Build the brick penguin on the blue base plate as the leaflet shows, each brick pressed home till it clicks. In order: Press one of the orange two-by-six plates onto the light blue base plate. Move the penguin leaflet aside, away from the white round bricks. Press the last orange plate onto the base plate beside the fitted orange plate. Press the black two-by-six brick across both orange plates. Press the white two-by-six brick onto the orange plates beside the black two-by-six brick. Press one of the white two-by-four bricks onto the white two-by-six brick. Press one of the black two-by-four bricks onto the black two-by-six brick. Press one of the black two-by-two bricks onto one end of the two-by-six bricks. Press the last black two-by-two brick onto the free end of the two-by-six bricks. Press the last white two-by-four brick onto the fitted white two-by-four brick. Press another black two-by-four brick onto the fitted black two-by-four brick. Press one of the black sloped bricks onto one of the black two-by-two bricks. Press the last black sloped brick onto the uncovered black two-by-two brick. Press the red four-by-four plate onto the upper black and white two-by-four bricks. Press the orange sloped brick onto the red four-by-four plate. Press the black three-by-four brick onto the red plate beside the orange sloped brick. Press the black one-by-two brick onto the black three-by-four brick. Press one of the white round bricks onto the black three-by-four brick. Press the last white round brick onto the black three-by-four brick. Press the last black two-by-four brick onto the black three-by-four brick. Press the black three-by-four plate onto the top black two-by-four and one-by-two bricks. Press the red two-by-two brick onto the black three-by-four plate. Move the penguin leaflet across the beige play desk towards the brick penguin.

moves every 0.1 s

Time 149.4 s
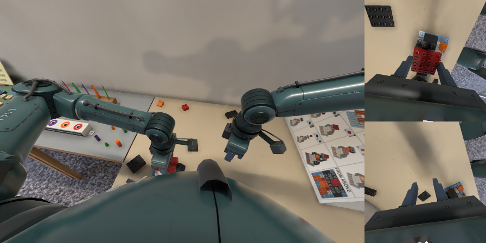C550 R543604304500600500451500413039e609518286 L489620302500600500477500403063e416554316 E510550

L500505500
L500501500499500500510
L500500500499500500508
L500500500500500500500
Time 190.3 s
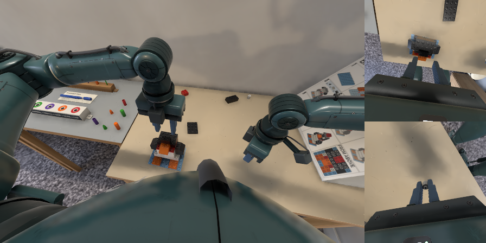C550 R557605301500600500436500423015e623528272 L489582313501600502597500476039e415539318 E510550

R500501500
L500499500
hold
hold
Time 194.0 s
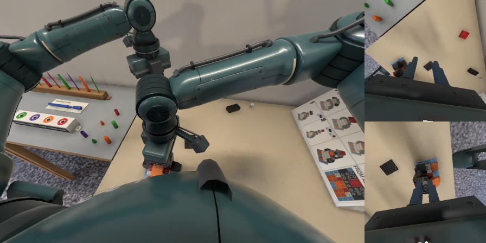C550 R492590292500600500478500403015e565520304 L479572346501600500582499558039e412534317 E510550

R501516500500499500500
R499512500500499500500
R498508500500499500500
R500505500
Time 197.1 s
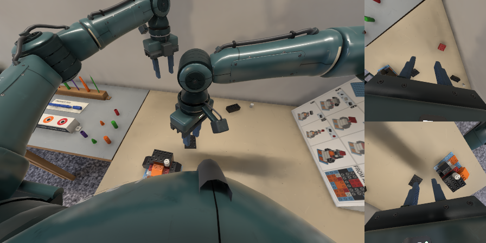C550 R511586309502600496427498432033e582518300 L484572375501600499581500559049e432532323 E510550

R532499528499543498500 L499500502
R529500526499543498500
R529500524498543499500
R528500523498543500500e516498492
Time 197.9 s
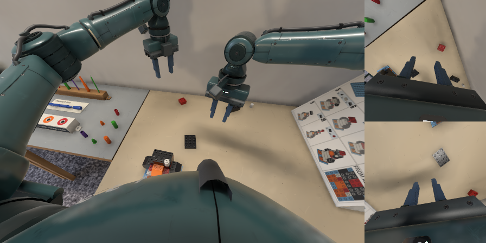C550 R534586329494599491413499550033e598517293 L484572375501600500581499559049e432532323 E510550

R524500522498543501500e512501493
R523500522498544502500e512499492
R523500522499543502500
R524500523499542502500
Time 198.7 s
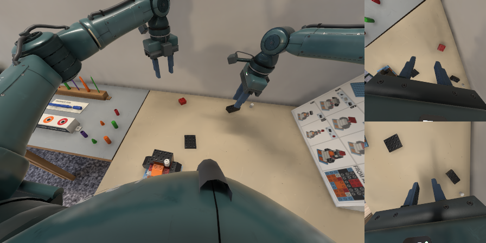C550 R555586349482598504522500597033e607517287 L484572375501600500581499559049e432532323 E510550

R526502524501542502500
R526503525501542502500
R527506526502543502500e500499500
R529508526502544502500e497497502
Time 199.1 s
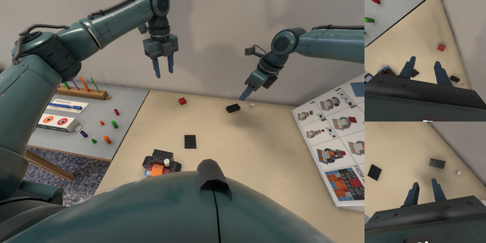C550 R566588360486598517576500565033e608517286 L484572375501600500581499559049e432532323 E510550

R530510526502544501500
R530513526502543501500
R531518527503543501500
R533524528503543500500
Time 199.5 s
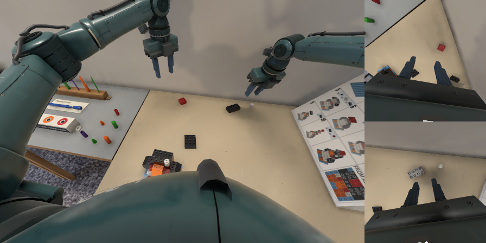C550 R579594371498597525600500507033e605519289 L484572375501600500581499559049e432532323 E510550

R535531528502542500500
R533536527502537500500 L500500500
R525536520502524499500
R515532513
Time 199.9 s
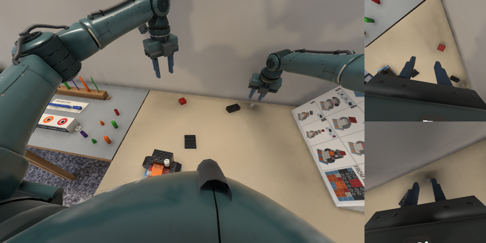C550 R591607380510596525594500465033e597531296 L484572375501600500581499559049e432532323 E510550

R507518506
R502507501500500500500
R500500500
hold
R500501500
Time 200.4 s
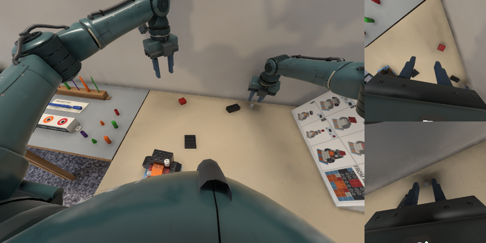C550 R592612382510596526593500464033e595535297 L484572375501600500581499559049e432532323 E510550

R499505498
R499510497500499500500
R500515497
R500517499
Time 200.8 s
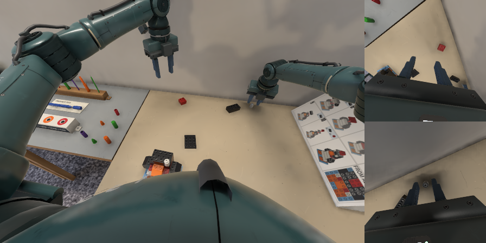C550 R592617381510596526593500464033e595537297 L484572375501600500581499559049e432532323 E510550

R500512500
R500507500
hold
hold
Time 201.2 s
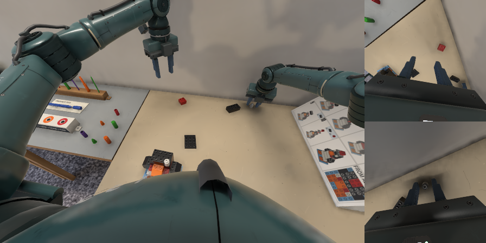C550 R592620381510596526593500464033e594539297 L484572375501600500581499559049e432532323 E510550

R500500500500500500467
hold
R500500500
hold
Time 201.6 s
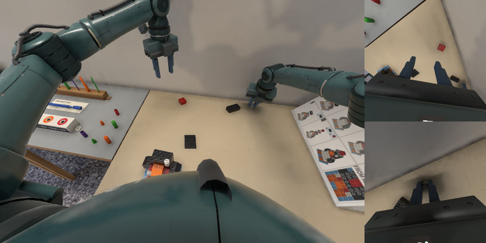C550 R592619381510596526593500464015e594539297 L484572375501600500581499559049e432532323 E510550

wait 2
R499499500
R500495500
R500490500
R500483500
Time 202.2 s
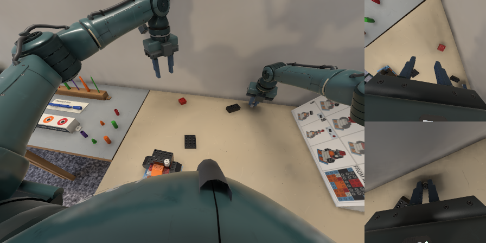C550 R592617381510596526593500464015e595538297 L484572375501600500581499559049e432532323 E510550

R500480500
R501486500
hold
hold
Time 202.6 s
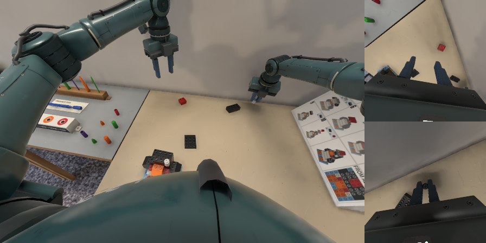C550 R592612381510596526593500464015e596535296 L484572375501600500581499559049e432532323 E510550

hold
hold
R487492491500498500500
R473484481500495500500e513473491
R462482472500490500500e516471488
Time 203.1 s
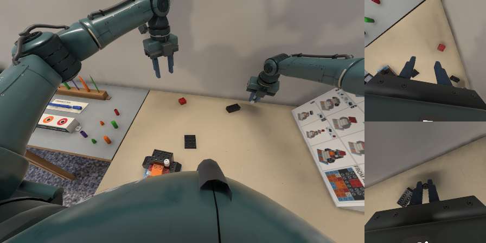C550 R587609377509596526595500468015e599529294 L484572375501600500581500559049e432532323 E510550

R456486467500486500500e517481487
R453488465500482500500e515484487
R452487465500480500500
R451488465500478500500
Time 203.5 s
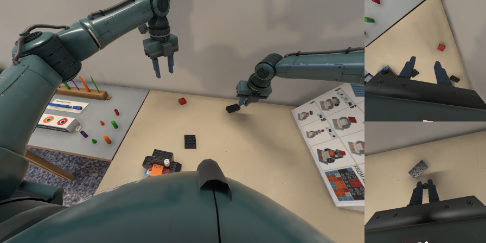C550 R570604365504596528599499488015e605521289 L484572375501600500581499559049e432532323 E510550

R450489465500476500500
R450490464500475500500e499487497
R450489464500474501500e497489499
R451489464500473501500e493491502
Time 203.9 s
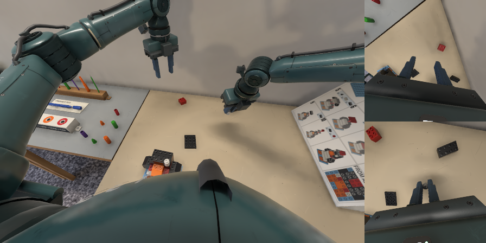C550 R547598347492596528596499528015e605516288 L484572375501600500581499559049e432532323 E510550

R451489464500472500500
R450488463500472500500
R451488463500472501500
R451489464500473501500e482493509
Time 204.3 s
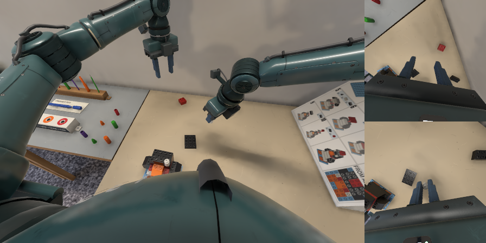C550 R526593332481595523577499564015e600513290 L484572375501600500581499559049e432532323 E510550

R452490464500474500500e477493511
R451489464500475500500e473494512
R452489463500477500500e471495512
R452488463500479501500e469494511
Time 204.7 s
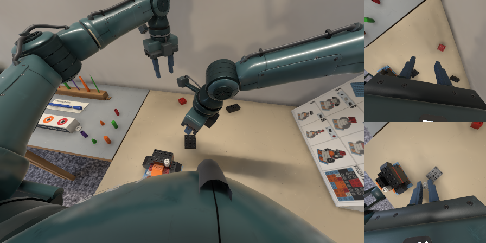C550 R505588316474595515549499587015e589510295 L484572375501600500581500559049e432532323 E510550

R452489462500480501500e466496511
R451490463500483501500e461495510
R453492464500486501500e459496508
R463499471500492501500e464498506
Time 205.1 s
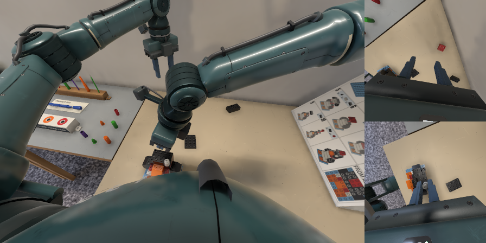C550 R487584302471595509527499596015e573508299 L484572375501600500581500559049e432532323 E510550

R474505480e473501504
R487507491499499500500e484501502
R496506497e495504502
R500503500500500500500e500502501
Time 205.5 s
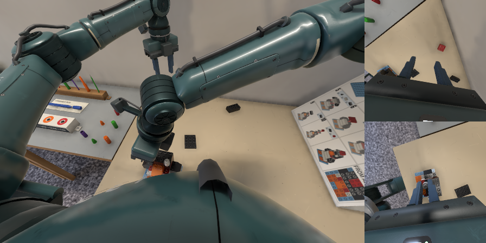C550 R478586295470595507522500598015e565509300 L484572375501600500581499559049e432532323 E510550

hold
hold
hold
R500509502500500498500
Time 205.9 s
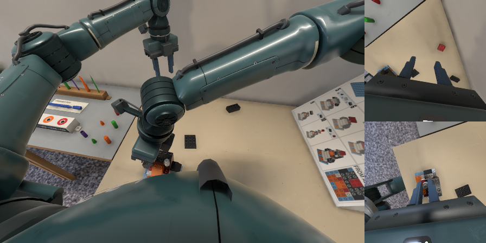C550 R478587295470595507522500597015e565509300 L484572375501600500581499559049e432532323 E510550

R500518503499500497500
R500518502
R501513500499500500500
R501508499
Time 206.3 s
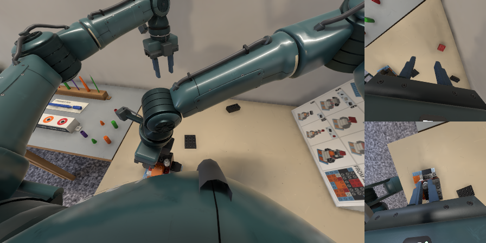C550 R478594296472596506522501598015e563512302 L484572375501600500581499559049e432532323 E510550

R500506499
R500503500
hold
hold
R500504500
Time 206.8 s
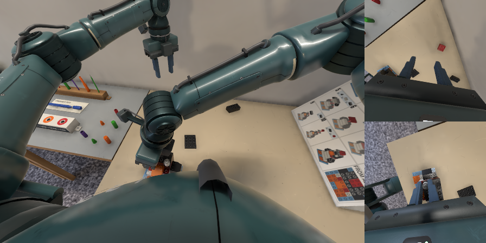C550 R478594296472596506522501598015e563513302 L484572375501600500581499559049e432532323 E510550

R499506500
R499505501500500499500
hold
hold
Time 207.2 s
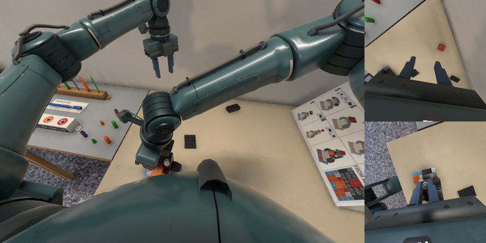C550 R478595296473596506522501598015e562514302 L484572375501600500581499559049e432532323 E510550

R500502500
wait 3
R500501500500500500510
R500500500500500500508
hold
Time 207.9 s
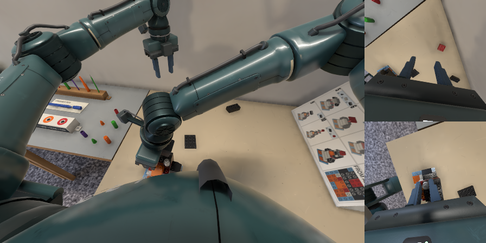C550 R478595295473596506522501598023e562513302 L484572375501600500581499559049e432532323 E510550

hold
hold
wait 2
R500488500
R502478502e506487496
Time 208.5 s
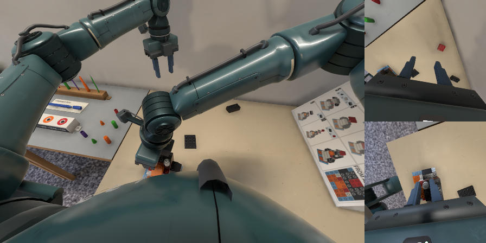C550 R478593295473596506522501598023e562513302 L484572375501600500581499559049e432532323 E510550

R512478510500501500500e516488495
R523484521500503500540e527493495
R534491531500507500540
R541496538500510500540
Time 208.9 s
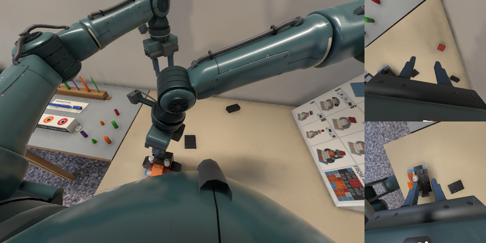C550 R487586304473596507527500596037e573509300 L484572375501600500581499559049e432532323 E510550

R544499540500511500540
R545499541500513500535e536502489
R545499541501514499500
R544499540501515499500
